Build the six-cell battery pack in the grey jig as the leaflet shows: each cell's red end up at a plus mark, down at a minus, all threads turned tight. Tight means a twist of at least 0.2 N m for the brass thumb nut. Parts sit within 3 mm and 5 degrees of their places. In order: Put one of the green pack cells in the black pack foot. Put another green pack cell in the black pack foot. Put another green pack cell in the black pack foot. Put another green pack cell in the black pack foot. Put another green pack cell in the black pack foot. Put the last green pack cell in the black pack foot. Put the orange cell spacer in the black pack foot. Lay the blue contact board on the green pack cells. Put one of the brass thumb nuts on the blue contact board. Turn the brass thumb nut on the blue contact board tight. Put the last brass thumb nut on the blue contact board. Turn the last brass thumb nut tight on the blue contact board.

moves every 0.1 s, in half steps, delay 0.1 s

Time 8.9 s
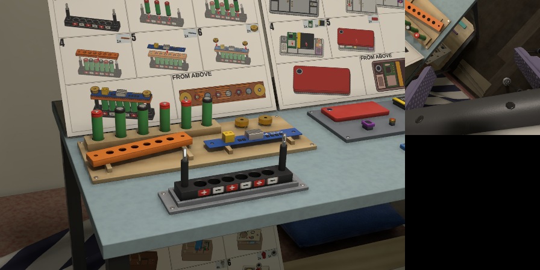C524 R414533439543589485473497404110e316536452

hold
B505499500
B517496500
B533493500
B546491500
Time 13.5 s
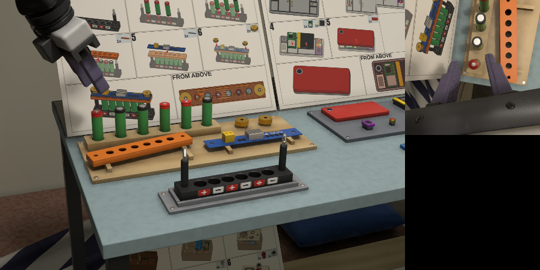C524 R459580476537588530565499424036e347534464

R504540500
R502534499
R500530500
R500528500
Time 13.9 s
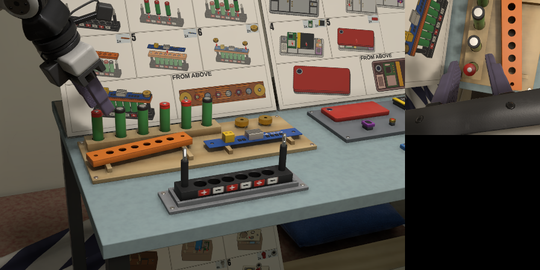C524 R460589476537588530565499424036e349539465

R500522500
R500514500
R499508498
hold
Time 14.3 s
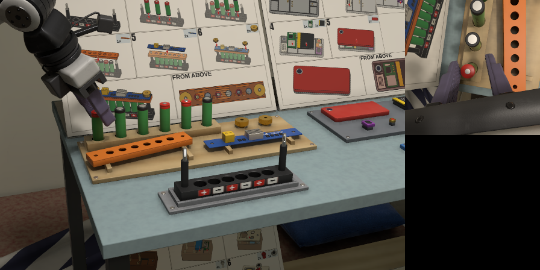C524 R460593476537588530565499424036e349541466

R500500500
R500500500499500498464
hold
hold
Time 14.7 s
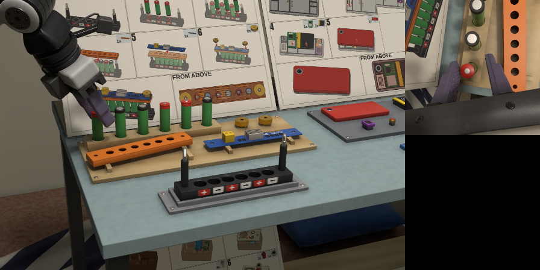C524 R460593476537588530565498424036e348542466

hold
hold
hold
hold
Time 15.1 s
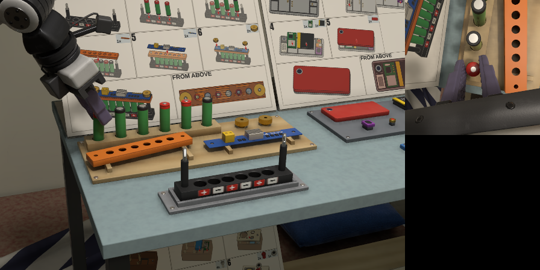C524 R460593476537588530566499425019e348542465

hold
hold
R506500494499502498500
hold
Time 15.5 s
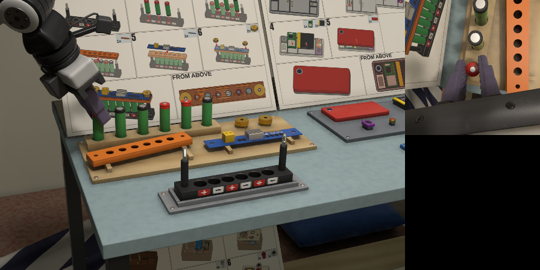C524 R460593477536588531566500425018e348542465

hold
R504486495
R506466494
R507436493
